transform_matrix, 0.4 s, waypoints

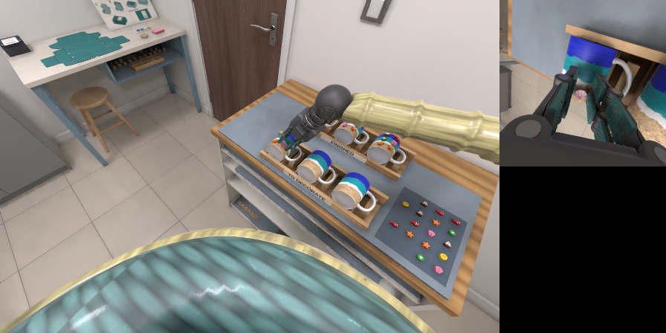R 618 184 920, 10 43 -90, -20 -88 -44, 24. Base. Camera 114 38 1437, 52 31 -80, 52 -86 0
matrix: 0.974 -0.199 0.104 0.618 -0.224 -0.875 0.429 0.184 0.006 -0.441 -0.897 0.920; gripper: 0.024
base: 0.000 0.000 0.000

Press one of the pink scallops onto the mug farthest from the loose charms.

matrix: 0.975 -0.201 0.100 0.617 -0.224 -0.892 0.392 0.183 0.010 -0.404 -0.915 0.928; gripper: 0.002
